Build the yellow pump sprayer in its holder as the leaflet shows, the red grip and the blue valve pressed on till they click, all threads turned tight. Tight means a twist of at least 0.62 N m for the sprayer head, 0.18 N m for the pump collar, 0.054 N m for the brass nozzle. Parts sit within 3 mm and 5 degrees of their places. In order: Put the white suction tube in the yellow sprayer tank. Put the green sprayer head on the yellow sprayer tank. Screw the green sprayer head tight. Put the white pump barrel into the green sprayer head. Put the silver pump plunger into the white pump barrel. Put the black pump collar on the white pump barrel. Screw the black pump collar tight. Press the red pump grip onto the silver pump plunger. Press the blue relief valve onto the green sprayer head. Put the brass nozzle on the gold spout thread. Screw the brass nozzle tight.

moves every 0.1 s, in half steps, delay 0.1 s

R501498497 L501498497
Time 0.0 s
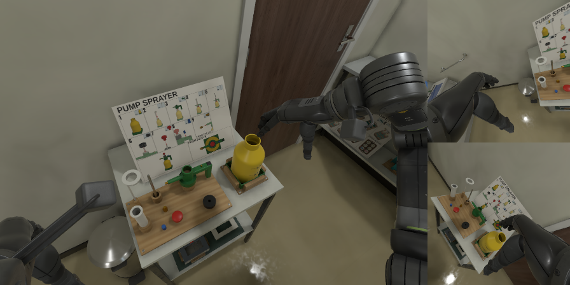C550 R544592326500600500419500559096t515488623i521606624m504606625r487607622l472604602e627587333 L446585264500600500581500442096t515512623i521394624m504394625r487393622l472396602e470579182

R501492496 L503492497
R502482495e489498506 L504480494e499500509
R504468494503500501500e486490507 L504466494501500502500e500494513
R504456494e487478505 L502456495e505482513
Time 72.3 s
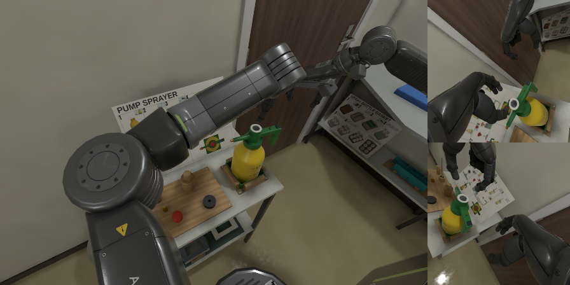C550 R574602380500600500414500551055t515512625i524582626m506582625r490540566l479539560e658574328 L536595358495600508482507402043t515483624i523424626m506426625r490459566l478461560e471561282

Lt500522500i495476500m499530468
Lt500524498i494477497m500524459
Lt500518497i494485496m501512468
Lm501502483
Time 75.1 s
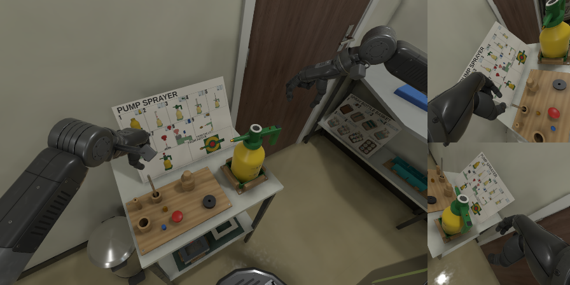C550 R574602380500600500414500551055t515512625i524582626m506582625r490540566l479539560e658574328 L456618329500600500482500402007t515470624i516439624m506456573r490460565l479461559e430578231

L499556496r500500501
L499544498
L501524497
L501508497
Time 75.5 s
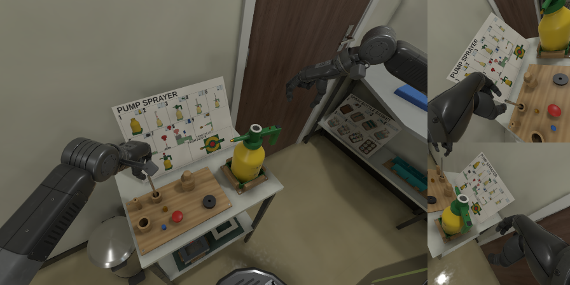C550 R574602380500600500414500551055t515512625i524582626m506582625r490540566l479539560e658574328 L456630328500600500482500402010t515471625i515436625m506456575r490460566l479461559e430583229

hold
hold
L499514498
L499528498
L501536497
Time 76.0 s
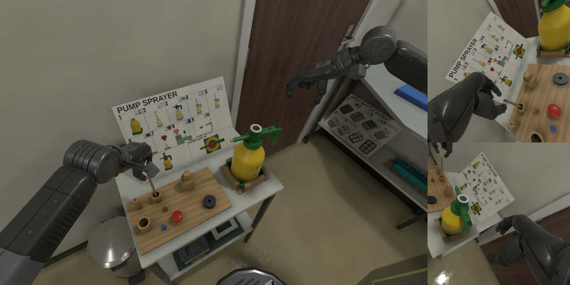C550 R574602380500600500414500551055t515512625i524582626m506582625r490540566l479539560e658574328 L456632328500600500482500402010t515471625i515436625m506456575r490460566l479460559e430584229

L501532497
L501518497
hold
hold
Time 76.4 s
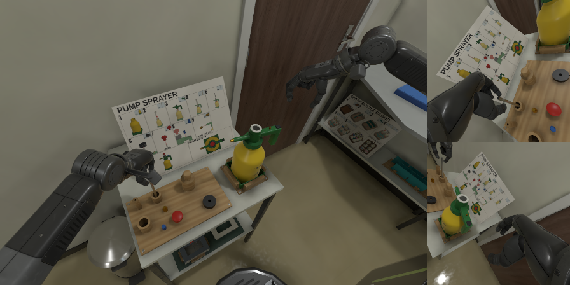C550 R574602380500600500414500551055t515512625i524582626m506582625r490540566l479539560e658574328 L456638328500600500482500402010t515471625i515436625m506456575r490460566l479460559e431586229

L499498498
hold
Lt500494500i500504501
hold
Lt500494500i501505500
Lt500494500i501507500
